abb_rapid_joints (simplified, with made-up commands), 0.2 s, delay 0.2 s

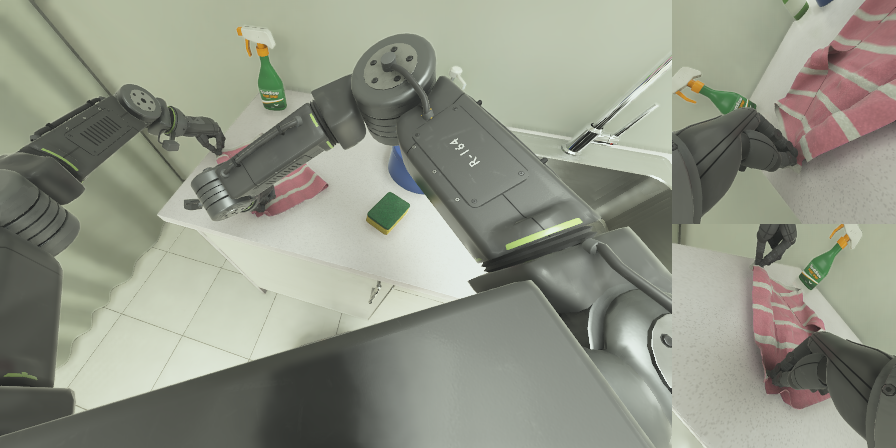R joints 99 -4 -116 93 64 -81 123, 488 80 923, 0 0 -100, 94 -33 0, 0, tips 14 37 105, 21 40 105, 6 38 106, -8 33 51, -17 33 46. L joints 84 27 -94 45 120 -50 -57, 698 167 948, 12 0 -99, -48 88 -6, 0, tips 12 -32 106, 20 -36 103, 5 -42 107, -8 -36 47, -18 -35 42. Torso joints 735. Camera 120 -16 1390, 50 -14 -86, -26 -97 0
T_ROB_R: MoveAbsJ [98.9,-3.7,-116.2,93.3,63.6,-80.8,123.3], v10, fine, tool0;
T_ROB_R: g_MoveTo 0.0;
T_ROB_R: Set_thumb [13.7,37.1,105.2];
T_ROB_R: Set_index [20.8,39.9,104.9];
T_ROB_R: Set_middle [6.1,38.0,105.7];
T_ROB_R: Set_ring [-8.1,33.4,51.1];
T_ROB_R: Set_little [-17.4,33.3,46.3];
T_ROB_L: MoveAbsJ [83.9,26.7,-93.6,45.2,120.0,-50.2,-57.3], v10, fine, tool0;
T_ROB_L: g_MoveTo 0.0;
T_ROB_L: Set_thumb [12.4,-32.3,105.5];
T_ROB_L: Set_index [19.5,-36.2,103.5];
T_ROB_L: Set_middle [5.5,-41.9,106.5];
T_ROB_L: Set_ring [-8.4,-36.4,47.0];
T_ROB_L: Set_little [-18.3,-35.2,42.3];
Set_torso [734.8];

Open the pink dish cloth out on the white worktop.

T_ROB_R: MoveAbsJ [100.2,-3.2,-115.0,94.1,64.7,-81.7,122.7], v30, fine, tool0;
T_ROB_R: g_MoveTo 0.5;
T_ROB_R: Set_thumb [13.9,51.5,100.2];
T_ROB_R: Set_index [18.2,34.2,102.6];
T_ROB_R: Set_middle [4.7,31.4,102.1];
T_ROB_R: Set_ring [-8.1,34.3,48.1];
T_ROB_R: Set_little [-17.7,33.4,43.3];
T_ROB_L: MoveAbsJ [84.0,26.7,-93.6,45.4,119.9,-50.2,-57.2], v10, fine, tool0;
T_ROB_L: Set_thumb [14.1,-48.7,99.8];
T_ROB_L: Set_index [17.4,-32.3,101.6];
T_ROB_L: Set_middle [4.4,-33.1,102.1];
T_ROB_L: Set_ring [-8.5,-36.5,46.9];
T_ROB_L: Set_little [-17.7,-34.5,42.8];
